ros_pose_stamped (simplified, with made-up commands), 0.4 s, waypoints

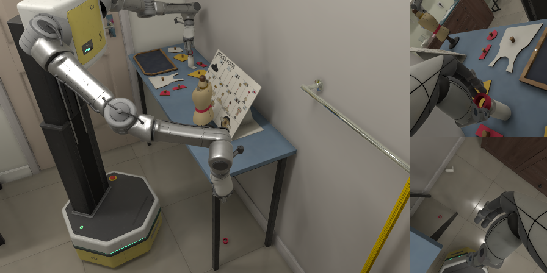R 721 -285 930, -42 61 -67, 46 -49 -74, 59, tips 13 14 134, 26 88 136, 7 89 135, -11 43 71. L 287 763 910, 13 0 -99, -20 98 -3, 27, tips 15 -27 134, 26 -68 137, 7 -71 135, -11 -47 60. Base. Camera 920 -1170 1916, -21 74 -64, 97 26 -1
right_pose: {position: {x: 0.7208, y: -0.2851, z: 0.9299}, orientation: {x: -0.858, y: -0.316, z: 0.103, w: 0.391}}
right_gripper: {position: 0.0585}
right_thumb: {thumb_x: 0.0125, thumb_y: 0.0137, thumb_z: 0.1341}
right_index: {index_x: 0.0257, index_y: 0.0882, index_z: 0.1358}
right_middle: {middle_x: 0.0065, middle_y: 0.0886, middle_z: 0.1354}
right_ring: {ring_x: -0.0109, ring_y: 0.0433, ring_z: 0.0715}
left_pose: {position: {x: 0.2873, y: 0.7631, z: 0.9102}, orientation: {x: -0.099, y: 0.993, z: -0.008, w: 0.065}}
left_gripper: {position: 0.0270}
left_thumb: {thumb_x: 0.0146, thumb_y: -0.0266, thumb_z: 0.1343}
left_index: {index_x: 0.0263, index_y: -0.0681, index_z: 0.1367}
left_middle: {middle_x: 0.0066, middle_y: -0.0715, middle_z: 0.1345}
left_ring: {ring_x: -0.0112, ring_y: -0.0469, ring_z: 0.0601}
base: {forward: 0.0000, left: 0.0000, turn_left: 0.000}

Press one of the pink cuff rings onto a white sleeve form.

right_pose: {position: {x: 0.7205, y: -0.2854, z: 0.9298}, orientation: {x: -0.858, y: -0.316, z: 0.103, w: 0.391}}
right_gripper: {position: 0.0586}
right_thumb: {thumb_x: 0.0124, thumb_y: 0.0136, thumb_z: 0.1341}
right_index: {index_x: 0.0258, index_y: 0.0881, index_z: 0.1358}
right_middle: {middle_x: 0.0066, middle_y: 0.0894, middle_z: 0.1356}
right_ring: {ring_x: -0.0109, ring_y: 0.0433, ring_z: 0.0708}
left_pose: {position: {x: 0.2888, y: 0.7654, z: 0.9171}, orientation: {x: -0.100, y: 0.994, z: -0.012, w: 0.051}}
left_gripper: {position: 0.0118}
left_thumb: {thumb_x: 0.0216, thumb_y: -0.0444, thumb_z: 0.1304}
left_index: {index_x: 0.0238, index_y: -0.0551, index_z: 0.1327}
left_middle: {middle_x: 0.0064, middle_y: -0.0651, middle_z: 0.1324}
left_ring: {ring_x: -0.0112, ring_y: -0.0469, ring_z: 0.0602}
